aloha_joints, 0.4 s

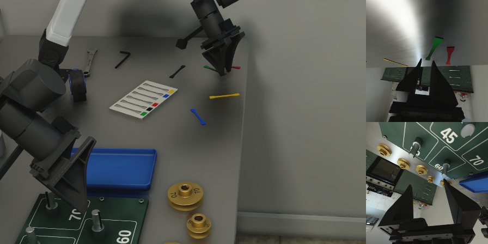R joints 10 -35 136 40 94 -36, 310 -295 125, 63 4 -77, -55 73 -41, 75. L joints -18 30 94 33 61 -49, 511 391 14, 48 -35 -81, 60 80 0, 25. Camera 607 -1021 762, -13 83 -54, 99 12 -4
[-0.313, 0.528, 1.640, 0.569, 1.072, -0.847, 0.33, 0.173, -0.605, 2.366, 0.696, 1.643, -0.624, 1.00]

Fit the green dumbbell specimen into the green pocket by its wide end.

[-0.313, 0.528, 1.640, 0.569, 1.070, -0.844, 0.24, 0.173, -0.605, 2.366, 0.696, 1.643, -0.624, 1.00]
